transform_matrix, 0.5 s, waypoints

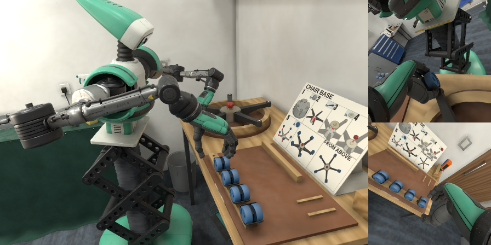R 386 -427 264, -1 0 -100, 97 26 -1, 49, tips 15 15 124, 21 79 125, 4 79 125, -13 80 122, -28 81 109. L 323 150 112, -3 -2 -100, 64 76 -4, 44, tips 15 -18 124, 21 -77 125, 4 -77 125, -13 -78 122, -28 -86 110. Base. Camera 395 -1041 637, -12 90 -41, 99 9 -9
right matrix: -0.262 0.965 -0.015 0.386 0.965 0.262 0.000 -0.427 0.004 -0.014 -1.000 0.264; gripper: 0.049; thumb: 0.015 0.015 0.124; index: 0.021 0.079 0.125; middle: 0.004 0.079 0.125; ring: -0.013 0.080 0.122; little: -0.028 0.081 0.109
left matrix: -0.763 0.645 -0.034 0.323 0.646 0.763 -0.021 0.150 0.012 -0.038 -0.999 0.112; gripper: 0.044; thumb: 0.015 -0.018 0.124; index: 0.021 -0.077 0.125; middle: 0.004 -0.077 0.125; ring: -0.013 -0.078 0.122; little: -0.028 -0.086 0.110
base: 0.000 0.000 0.000

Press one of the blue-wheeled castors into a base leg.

right matrix: -0.262 0.965 -0.015 0.386 0.965 0.262 0.000 -0.427 0.004 -0.014 -1.000 0.263; gripper: 0.050
left matrix: -0.763 0.645 -0.034 0.323 0.646 0.763 -0.022 0.151 0.012 -0.039 -0.999 0.092; gripper: 0.028; thumb: 0.019 -0.061 0.108; index: 0.020 -0.052 0.119; middle: 0.004 -0.065 0.122; ring: -0.012 -0.072 0.121; little: -0.028 -0.087 0.110
